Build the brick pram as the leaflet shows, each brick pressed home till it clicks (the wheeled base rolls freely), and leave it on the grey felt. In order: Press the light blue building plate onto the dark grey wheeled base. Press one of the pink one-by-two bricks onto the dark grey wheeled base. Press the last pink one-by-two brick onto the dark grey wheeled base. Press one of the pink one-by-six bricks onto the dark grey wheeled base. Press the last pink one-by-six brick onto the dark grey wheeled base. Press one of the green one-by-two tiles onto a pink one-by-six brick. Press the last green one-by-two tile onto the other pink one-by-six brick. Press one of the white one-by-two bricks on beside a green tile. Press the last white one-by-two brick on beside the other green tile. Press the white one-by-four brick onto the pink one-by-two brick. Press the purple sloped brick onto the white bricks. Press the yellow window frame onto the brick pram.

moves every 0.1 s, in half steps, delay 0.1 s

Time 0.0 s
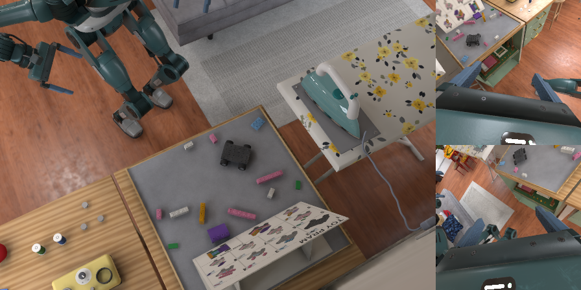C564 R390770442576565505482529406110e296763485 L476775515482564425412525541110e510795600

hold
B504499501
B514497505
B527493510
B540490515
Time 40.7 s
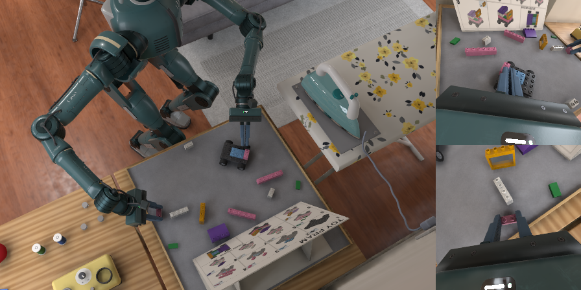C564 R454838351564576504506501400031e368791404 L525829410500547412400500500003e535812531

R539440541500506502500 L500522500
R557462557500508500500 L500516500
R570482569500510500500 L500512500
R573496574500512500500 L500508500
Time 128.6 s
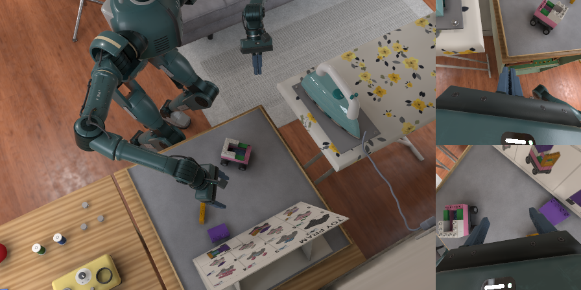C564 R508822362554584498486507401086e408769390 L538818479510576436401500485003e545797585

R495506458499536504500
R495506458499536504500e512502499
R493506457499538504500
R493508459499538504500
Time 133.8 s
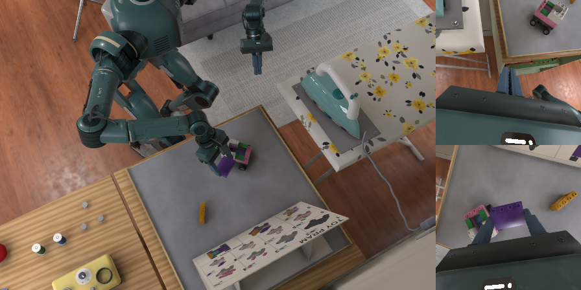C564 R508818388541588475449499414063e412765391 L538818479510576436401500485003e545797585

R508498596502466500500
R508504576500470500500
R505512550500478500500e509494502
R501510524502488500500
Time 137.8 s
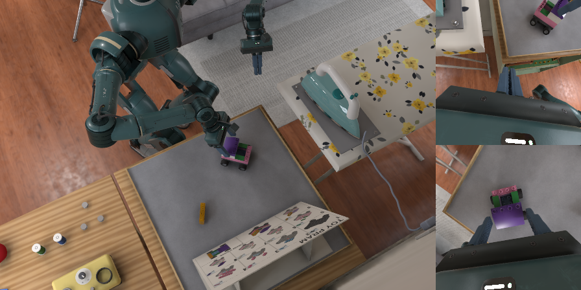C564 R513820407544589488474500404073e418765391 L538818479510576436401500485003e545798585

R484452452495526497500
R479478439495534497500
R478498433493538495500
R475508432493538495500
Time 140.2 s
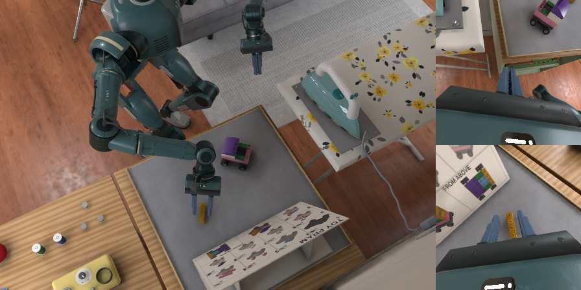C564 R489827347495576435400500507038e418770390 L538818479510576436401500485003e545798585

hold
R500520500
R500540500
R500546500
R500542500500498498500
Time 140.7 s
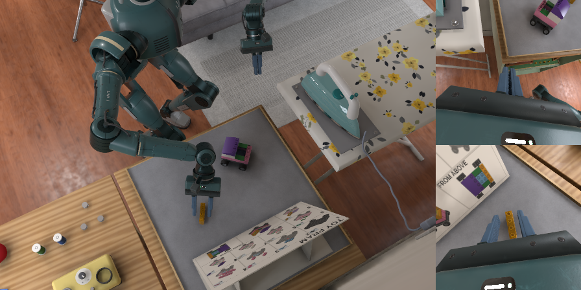C564 R489831347495576435400500507038e419771390 L538818479510576436401500485003e545797585

R500542500
R500540500500500500500
R500524502
hold
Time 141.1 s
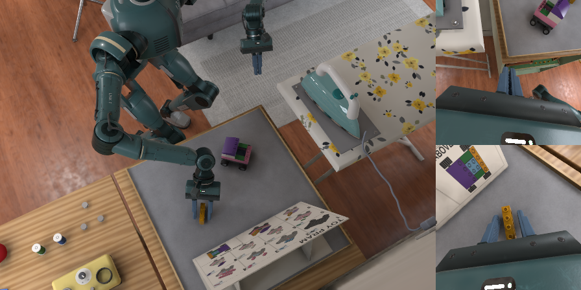C564 R489840347496575434400500506038e420774389 L538818479510576436401500485003e545797585

hold
R500500500500500500462
hold
hold
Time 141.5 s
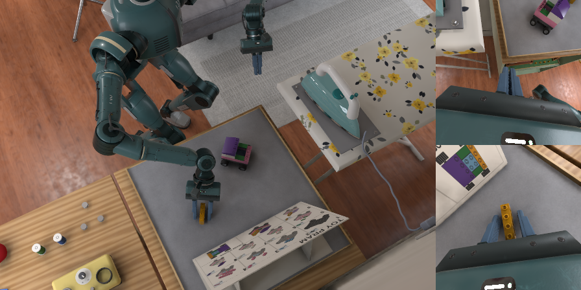C564 R489841347496575434400500506034e421775389 L538818479510576436401500485003e545797585

hold
hold
hold
hold
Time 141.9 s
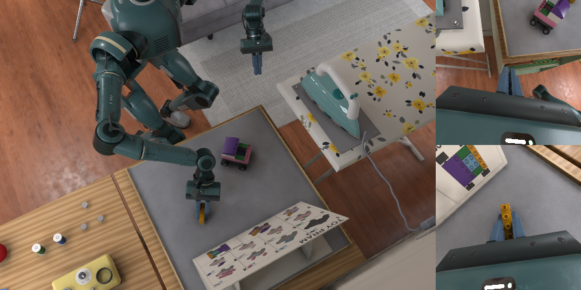C564 R489841347496575434400500506015e421775389 L538818479510576436401500485003e545798585

hold
R502466500 L488496464494498499500
R504434501500496500500 L478492425487496499500
R516424507500486500500 L470490406485496497500
R530432514500474500500e484472503 L469490404485496497500
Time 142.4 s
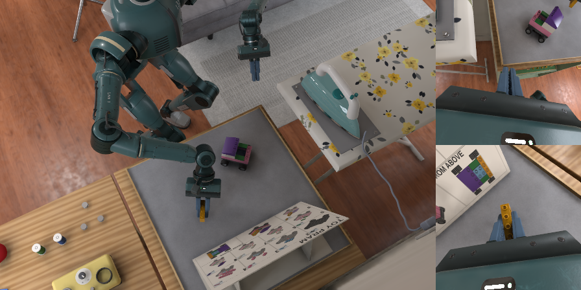C564 R490832347498575434400500504015e419773390 L535817469512572432401500483003e546799578

R540450522500468500500 L469488402485494497500
R542470524500464500500 L468490400485494497500
R542484526500462500500 L468490400483494497500
R542490524500462500500 L469488402483494496500e484508414
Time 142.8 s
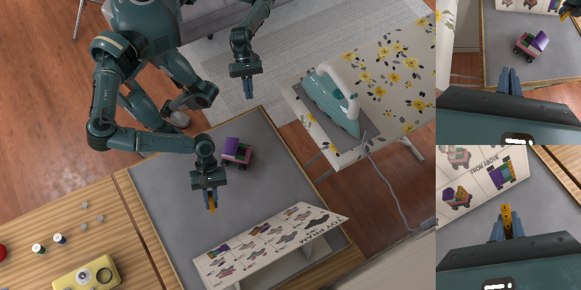C564 R498823352514575436402500479015e417769390 L528815447516564425402500480003e546802557

R544494525502460500500 L469488402483496496500
R545498527502460500500 L468488400485496497500
R543500528500462500500 L469490402485494497500
R543500528500462500500e500498500 L470492408485494497500
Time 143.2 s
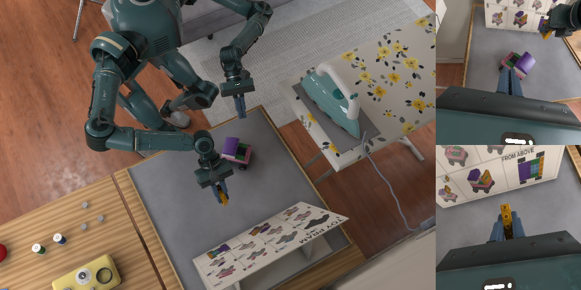C564 R507822358531576443412500452015e416769390 L522813426520555419403500476003e541803538

R543500528500462500500e504494501 L476502427487496497500
R541500528500462498500 L484510452489498498500
R539500529500462500500 L493510475
R537500529502462500500
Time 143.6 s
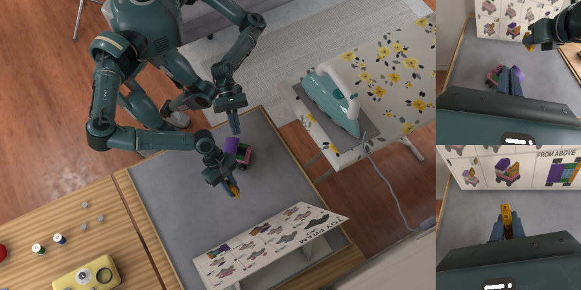C564 R516822364546575453429500429015e417769390 L517813412523547415403499474003e534806526

R535500529502462500500
R533500530500462500500
R531500528500462500500
R529500529500460498500
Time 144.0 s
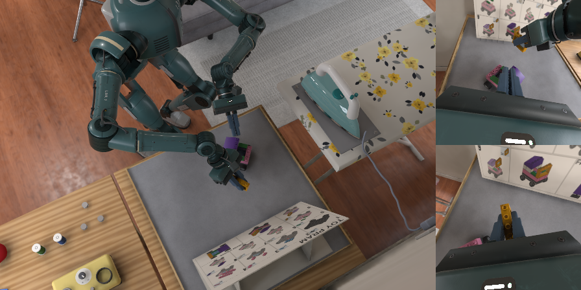C564 R524822370557576469452500412015e418770390 L517814412523547415403499474003e533806525

R525498531500460498500
R523500530500462500500
R523500530500462500500
R519500531500462500500
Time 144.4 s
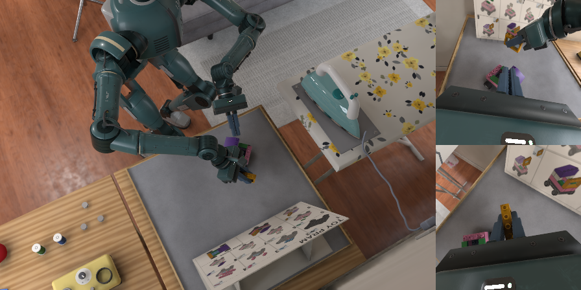C564 R529821376564575486479500402015e419771390 L517814412523547415403499474003e533806525

R515500530500462500500
R513500530500460500500
R513500530500460500500
R511500530500462500500
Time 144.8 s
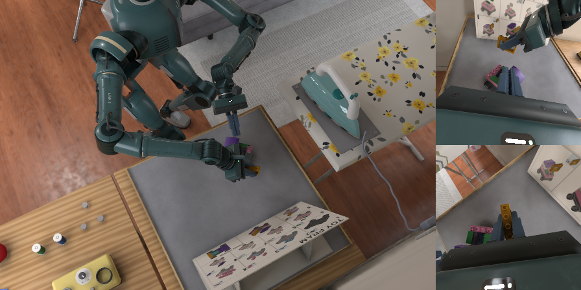C564 R533822383565576505508500400015e422774390 L517814412523547415403499474003e533806525

R507500531500462500500e521506502
R502500530500462500500
R500498529500462500500
R498500529500462500500
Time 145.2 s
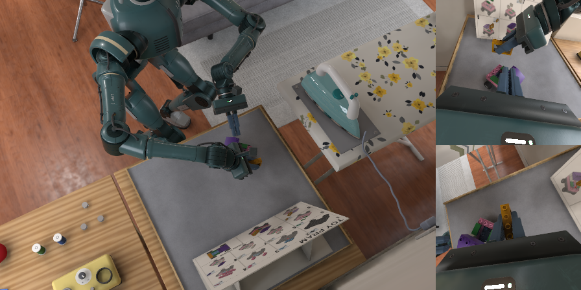C564 R534821390561576523536500407015e426776390 L517814412523547415403499474003e533806525

R496500528500462500500
R496500528500464500500
R496502528500464500500
R493502526500462500500
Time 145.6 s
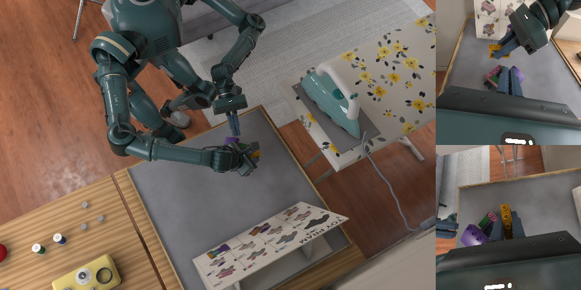C564 R533821396553576539560500420015e430779391 L517814412523547415403499474003e533806525

R493502526500462500500
R493500526500462500500
R493502526500462502500
R493504524500462502500
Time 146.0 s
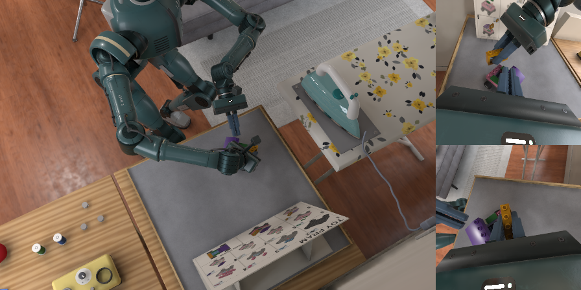C564 R532822401539576552580500440015e437781392 L517814412523547415403499474003e533806525

R495504524500462500500
R494504522500462500500
R493508514500466500500
R493510508500474500500
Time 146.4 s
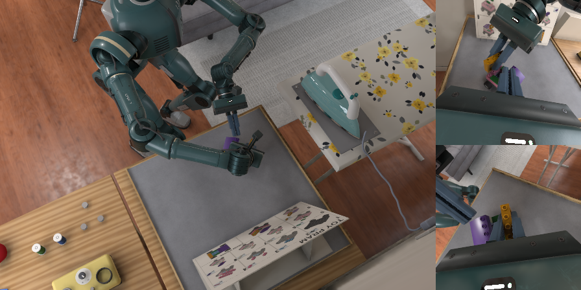C564 R530822406523576561594500465015e445782396 L517814412523547415403499474003e533806525

R497508503500486500500
hold
hold
R502500500500500500500
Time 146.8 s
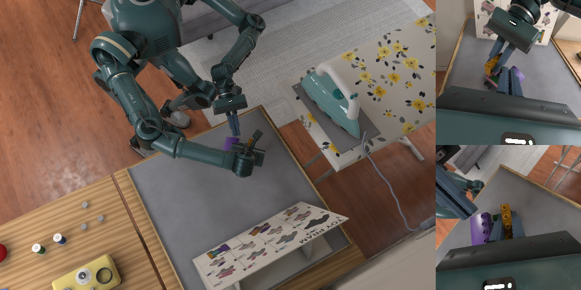C564 R529824407517576563597500474015e450783398 L517814412523547415403499474003e533806525

hold
R500500500
L500502500
L504514499
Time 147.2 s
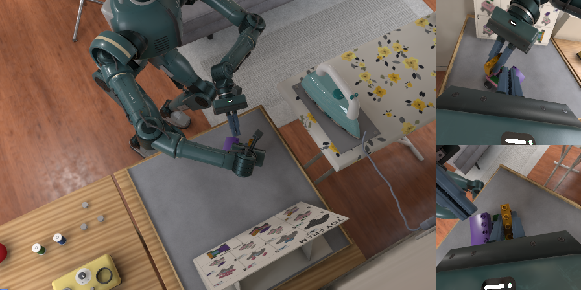C564 R530824407517576563597500474015e450783398 L517814412523547415403499474003e533806525

L508528498500500498500
L506530499
L502522498
L500514498
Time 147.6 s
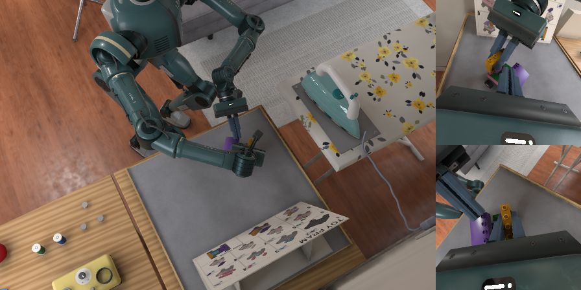C564 R530824407517576563597500474015e450783398 L518819412523547415403500474003e533809526

L500512500
hold
hold
L500510500
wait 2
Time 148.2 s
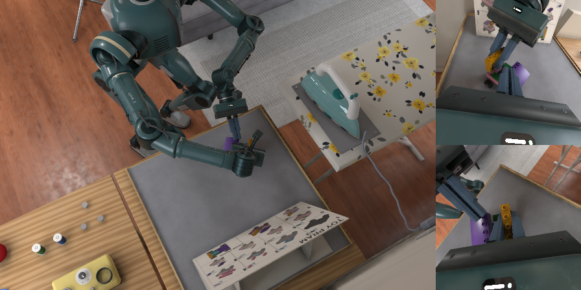C564 R529824407517576563597500474015e450783398 L518820412523545414403500474003e533810526

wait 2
R500510498
R500518498502498498500
R500514498
hold
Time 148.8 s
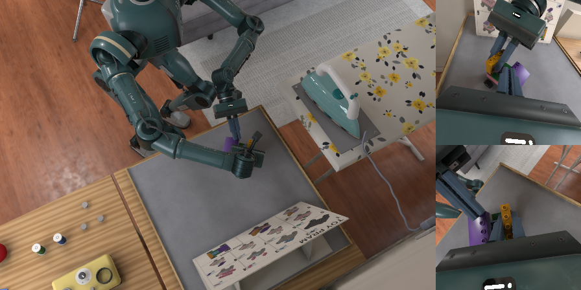C564 R529826407517575564597499475015e450784398 L518820412523545414403500474003e533810526

hold
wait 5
R502502500
R502504500502500502500
R500504500
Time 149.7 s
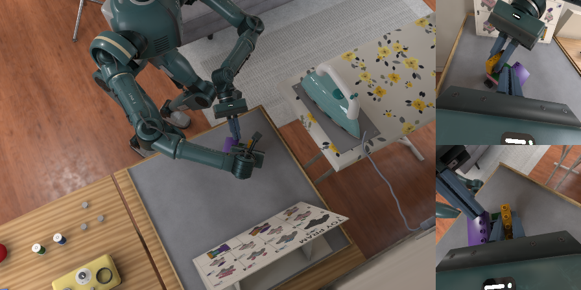C564 R529826407517575564597499475015e450784398 L518820412523545414403500474003e533810526

R498506500500500500500
R498508500
R498510500
R500512500
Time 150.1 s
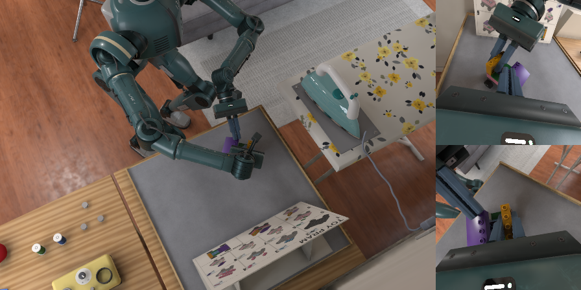C564 R529827407517575564597500475015e450785398 L518820412523545414403500474003e533810526

R500518500498500502500
R500524500498500502500
R500528500
R500530500
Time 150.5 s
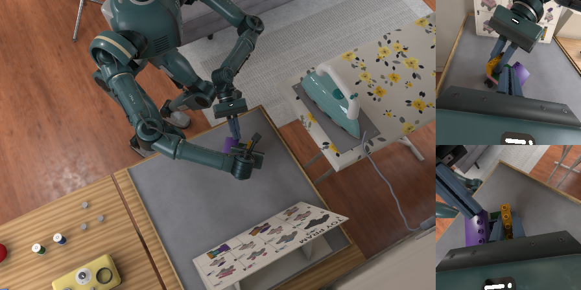C564 R529828407517575564597499474015e450785398 L518820412523545414403500474003e533810526

R498532500
hold
hold
hold
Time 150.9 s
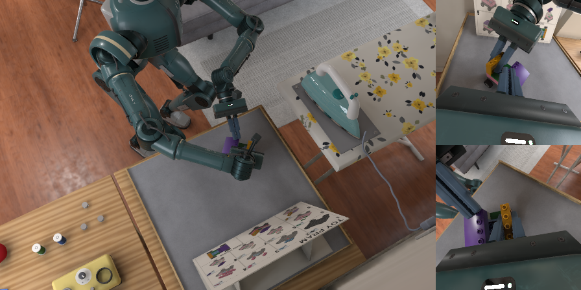C564 R529829407518575564597499474015e450786398 L518820412523545414403500474003e533810526

R498516500
R498504500498500502510 L502508498
R500502500498500502500 L502506500
R500500500 L500504500
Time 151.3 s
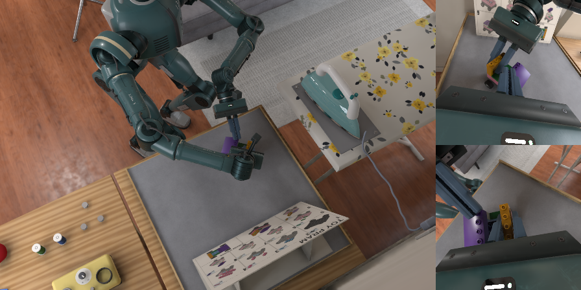C564 R529829407517575564597500474023e449786397 L518820411523546414403500474003e533810526

hold
hold
hold
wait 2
R500468500e500478500 L496482511504500501540e500500500
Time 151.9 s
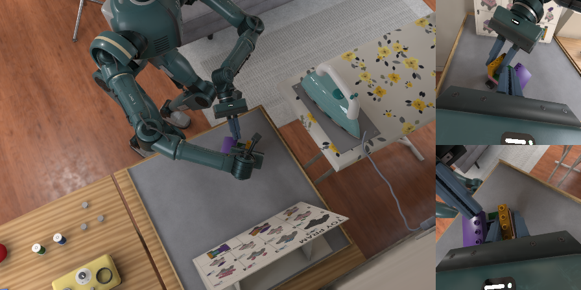C564 R529829407517575564597500474025e449785397 L518820412523546414403500474003e533810526

R500436498500500500540 L489464525509500502540e513468501
R489424494500504500540 L478470548515500503540
R473436489500510500540 L469492566520498506540
R451462480500518500540 L467506575522500508540
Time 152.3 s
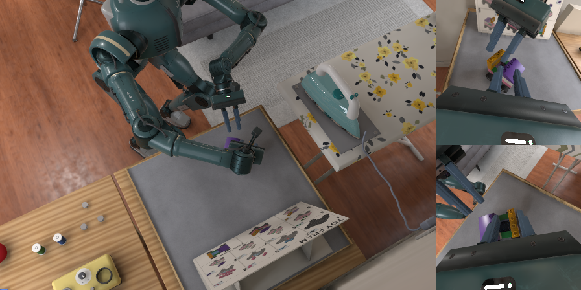C564 R527816406518575563596500472043e448780397 L515815419522553418403500474028e535805527

R432488470500524500540 L465506575524500505540
R423502465502528500540 L465506575524500505540
R423502465502528500540 L465506575522500508540
R423502467500528500536 L468506572522500508540
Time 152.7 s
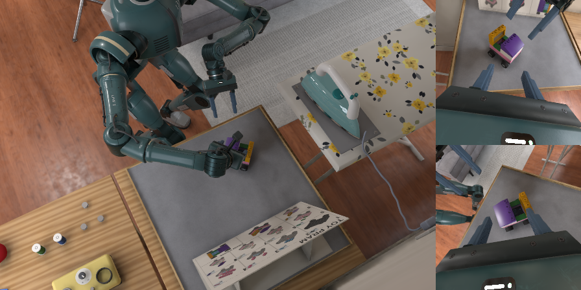C564 R513813399530575559589500455079e428778390 L507816435520567428403500474064e538803531

R421502466500528500500 L473504563520500506540
R421502466502528500500 L484502538513500501533
R423502465502528500500
R427502466500526500500 L498502500
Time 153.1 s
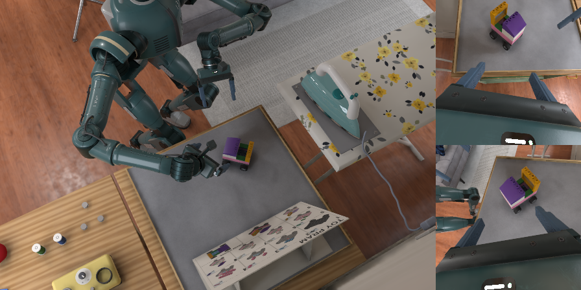C564 R496814392542575552578500437110e405780389 L503816446518575436403501474100e539801533

R434502471500522500500
R459502482500514500500
hold
hold
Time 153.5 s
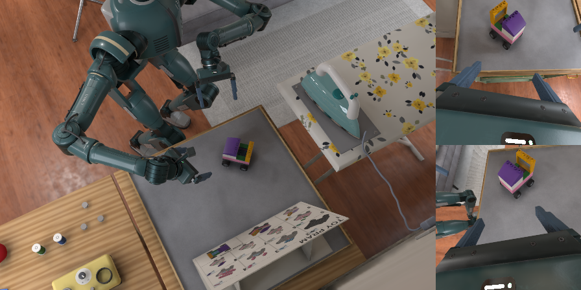C564 R485814387549574545568499427110e390782392 L502816446518575436403501474110e539801533

hold
R500500500
hold
hold
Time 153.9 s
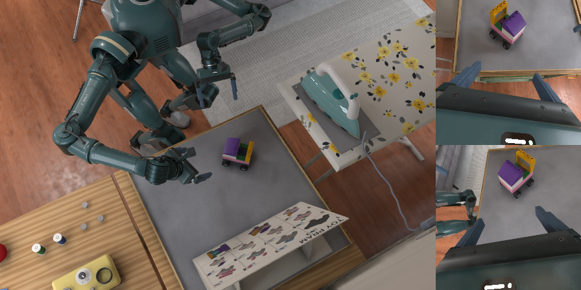C564 R485814387549575545568500427110e390782392 L502816446518575436403501474110e539801533

hold
hold
hold
hold
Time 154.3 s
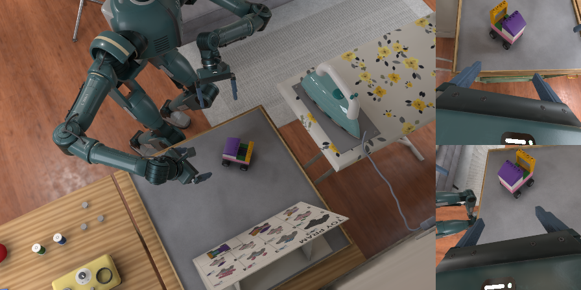C564 R485814387549575545568500427110e390782392 L502816446518575436403501474110e539801533

done
